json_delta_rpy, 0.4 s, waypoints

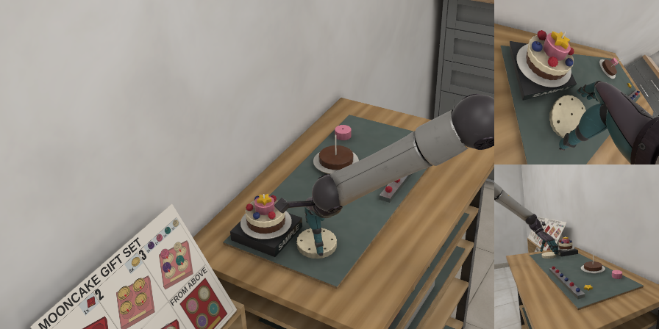R 533 375 46, 0 0 -100, 80 -60 0, 96, tips 15 -13 123, 21 106 124, 4 107 125, -13 107 122, -28 104 102. Camera -393 1334 1191, 63 -52 -57, -68 -73 -8

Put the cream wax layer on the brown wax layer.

{"arm": {"position": {"x": 1.2, "y": 0.3, "z": -16.5}, "thumb": {"thumb_x": 0.2, "thumb_y": -0.6, "thumb_z": 0.1}, "index": {"index_x": 0.0, "index_y": 0.1, "index_z": 0.1}, "middle": {"middle_x": 0.1, "middle_y": 0.7, "middle_z": -0.1}, "ring": {"ring_x": 0.0, "ring_y": 0.2, "ring_z": 0.0}, "little": {"little_x": 0.1, "little_y": 0.1, "little_z": -0.1}}}
